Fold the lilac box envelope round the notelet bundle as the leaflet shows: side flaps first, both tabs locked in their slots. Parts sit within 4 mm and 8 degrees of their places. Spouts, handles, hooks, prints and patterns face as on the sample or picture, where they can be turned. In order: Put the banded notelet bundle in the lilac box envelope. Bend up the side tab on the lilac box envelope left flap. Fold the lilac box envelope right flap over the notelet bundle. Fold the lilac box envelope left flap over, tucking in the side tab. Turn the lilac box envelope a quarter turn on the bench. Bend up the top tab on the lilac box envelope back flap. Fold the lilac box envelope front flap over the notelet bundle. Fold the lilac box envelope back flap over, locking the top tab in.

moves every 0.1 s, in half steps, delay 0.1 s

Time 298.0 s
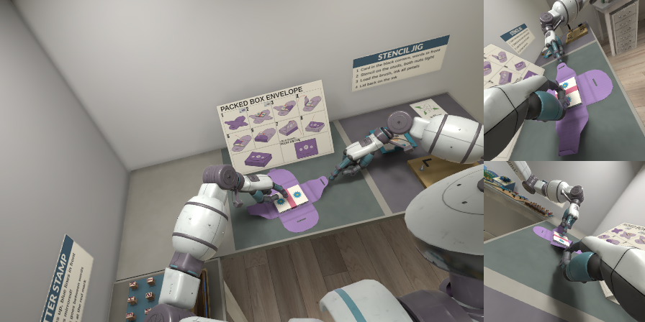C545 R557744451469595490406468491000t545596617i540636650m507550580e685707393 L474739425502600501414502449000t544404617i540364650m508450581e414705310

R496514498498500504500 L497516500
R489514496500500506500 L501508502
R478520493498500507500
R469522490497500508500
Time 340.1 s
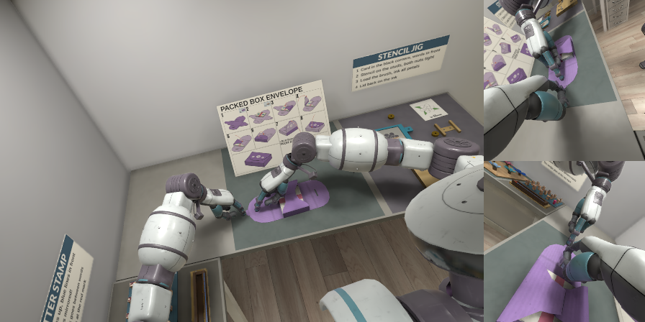C545 R485745433493600499402493483000t545596617i541636649m507550580e622702417 L435740415480598496417481448000t544404617i541364650m508450581e405692297

hold
Li499500499
hold
Ri500499501 Li499500500
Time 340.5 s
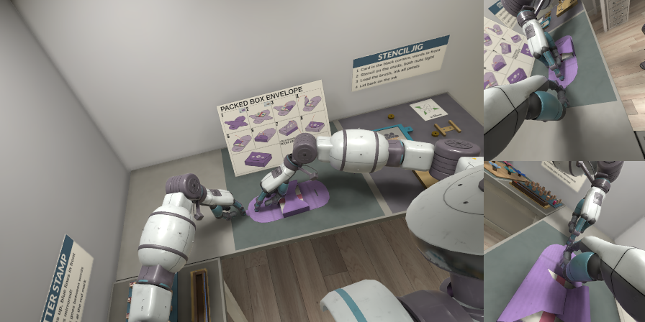C545 R485745432492600499402492483000t545596617i540637649m507550580e623703416 L435741415480598496417481448000t544404617i540364649m508450581e405692297

L501502502i499501501
R500508500 L508502503i499502501
Ri500499500 L514502504i500501501
L514502504
L511502504i501498500
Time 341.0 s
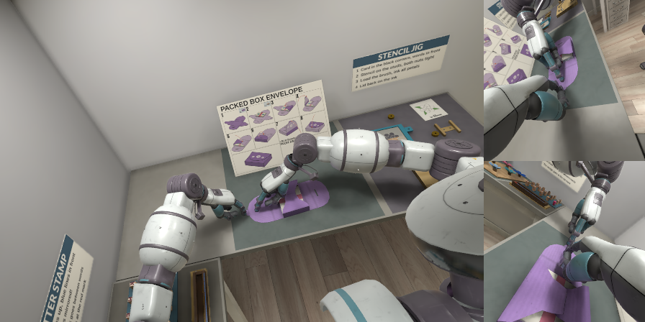C545 R485745432492600499402492483000t545596617i540637650m507550580e623703416 L436740415480598496417481448000t544404617i539366650m508450581e406692297

L507500502i501496499
L504500502i501496498
Li502496498
L504500502i502495498
